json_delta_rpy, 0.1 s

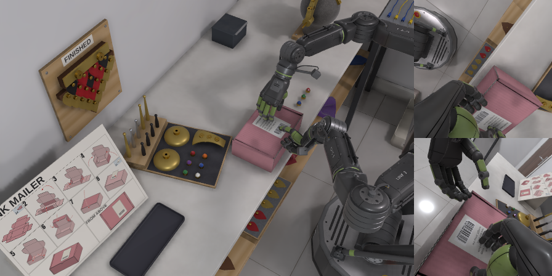R 525 99 97, -1 -5 -100, 15 99 -5, 43, tips 15 18 124, 21 76 125, 4 77 126, -12 76 122, -27 77 109. L 452 212 133, 88 -36 -32, 33 -4 94, 42, tips 15 -18 124, 21 -75 126, 4 -75 125, -12 -76 122, -27 -77 109. Base. Camera 244 1153 1262, 29 -56 -77, -89 -46 0

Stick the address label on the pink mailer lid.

{"right": {"position": {"x": 0.5, "y": 0.7, "z": -1.5}, "grip": 0.44}, "left": {"position": {"x": -0.1, "y": 0.4, "z": -0.1}, "grip": 0.44}}
